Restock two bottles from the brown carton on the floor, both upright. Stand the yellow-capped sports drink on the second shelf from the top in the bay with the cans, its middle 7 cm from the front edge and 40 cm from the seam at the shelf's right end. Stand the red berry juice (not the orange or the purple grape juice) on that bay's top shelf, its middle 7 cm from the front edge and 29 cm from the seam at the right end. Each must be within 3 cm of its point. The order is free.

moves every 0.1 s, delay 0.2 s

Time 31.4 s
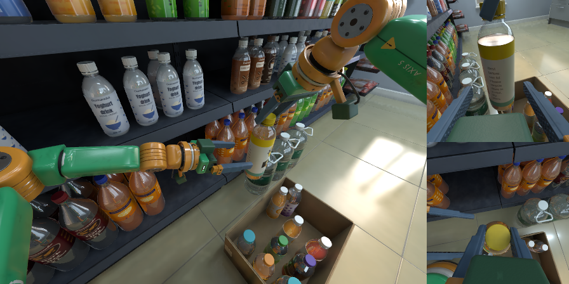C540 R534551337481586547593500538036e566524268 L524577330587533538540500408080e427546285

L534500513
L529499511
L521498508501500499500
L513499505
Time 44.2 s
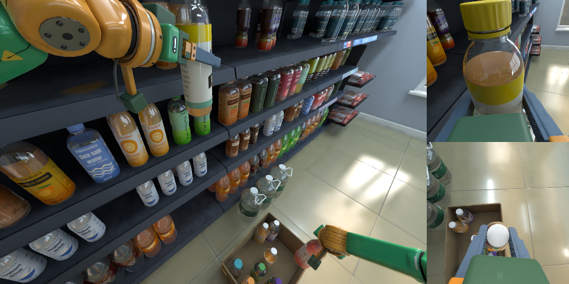C540 R603659301543587525550500413032e591569254 L495518341546533583587500451061e426519268

L477476495500489500500
L468470495500485500500
L458471497500483500500
L450478500500481500500
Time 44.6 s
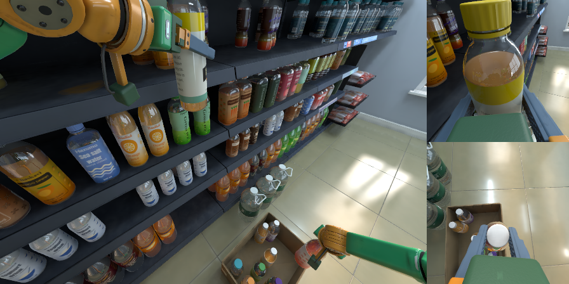C540 R603658301543587525550500413032e591569254 L489512341536533587592500462061e428515264

L443488504500480500500e496503500
R498497499 L439495506501480500500e492508503
L437499508501480499500e490507501
L437499506500480499500
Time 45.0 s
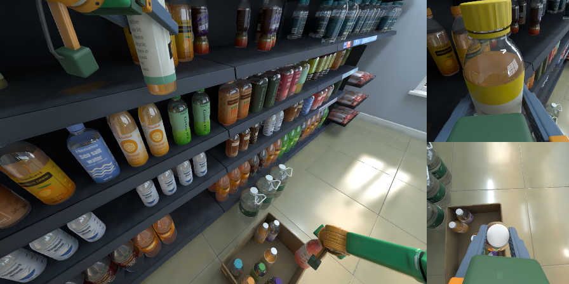C540 R603658301543587525550500413032e591569254 L465504342509534594600500491061e426515263

L439499504500481500500
L443499504500483500500
L452499504500488500500
L462500503500493500500
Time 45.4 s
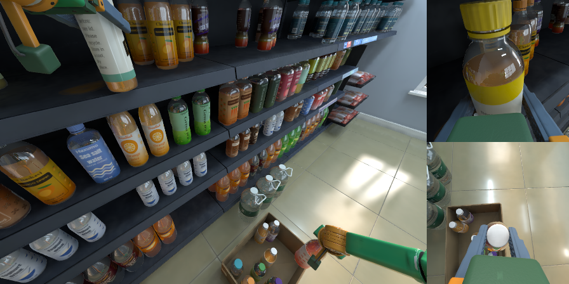C540 R603659301543587525550500413032e592569254 L440504346484534593599499517061e423518262

L474499501
L484499499
hold
L498498497
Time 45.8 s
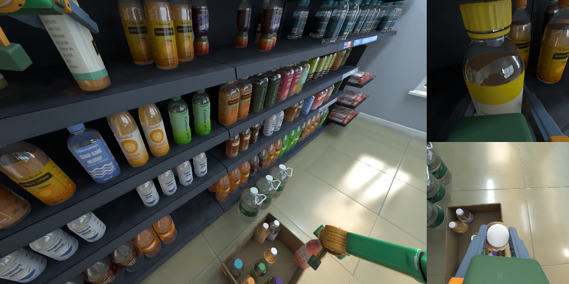C540 R603658301543587525550500413032e592569254 L429505347479534592597499523061e420520262

hold
L500498498500499500500
hold
hold
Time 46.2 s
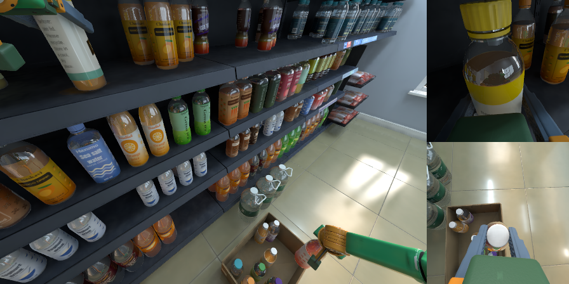C540 R603659301543587525550500413032e592569254 L428505347479534592597499523061e420520262

L499499497
hold
L499499497
L500501497
L500503498
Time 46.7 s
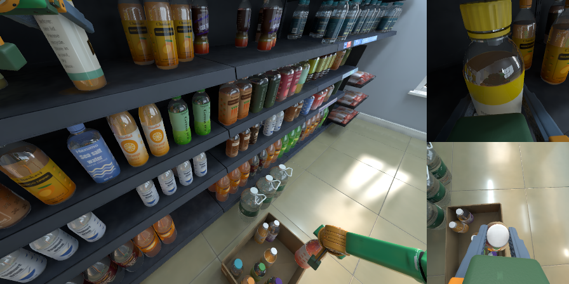C540 R603658301543587525550500413032e592569254 L428505347478534591597499524061e420520262

L499503498
L499503498
L500503497
L499498497
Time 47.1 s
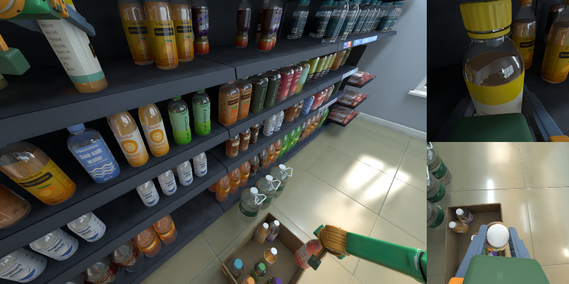C540 R603658301543587525550500413032e592569254 L428506348478534591597500524061e419521262

L499499498
hold
hold
hold
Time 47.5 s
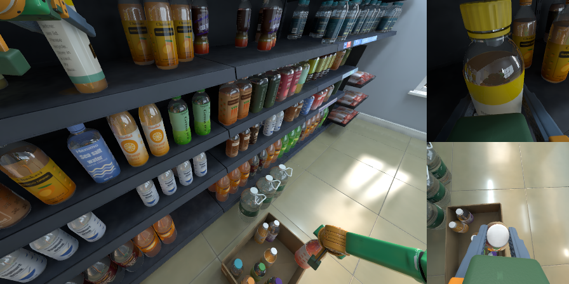C540 R603659301543587525550500413032e592569254 L428506348478534591597500524061e420521262

hold
L499498497500500500519
L500499497
L500501498
hold
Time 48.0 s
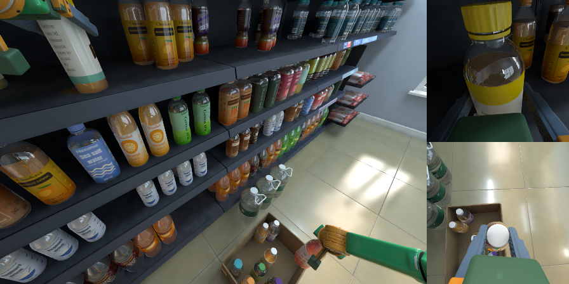C540 R603658301543587525550500413032e592569255 L428506347478534591597500524080e419520262

hold
R497494500500499500500 L499498495501500500500
R495488501500498500500 L500495490503500501500
R490479504500496500500 L502489480505500501500e494504497
